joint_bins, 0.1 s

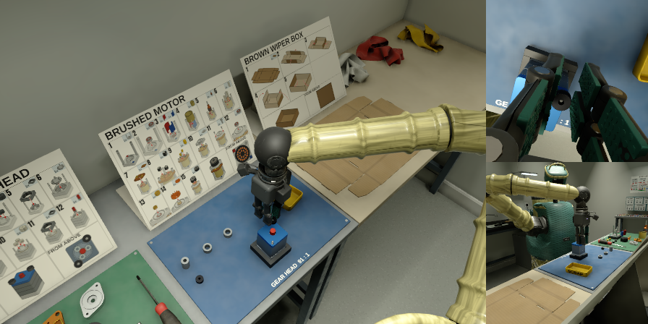R joints 137 44 62 121 -59 -80 45, 579 -133 112, 1 0 -100, 37 -93 0, 19. Torso joints 448. Camera 113 147 890, 61 -28 -74, -40 -92 1

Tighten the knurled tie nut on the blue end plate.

133 127 122 128 130 131 161 29 127
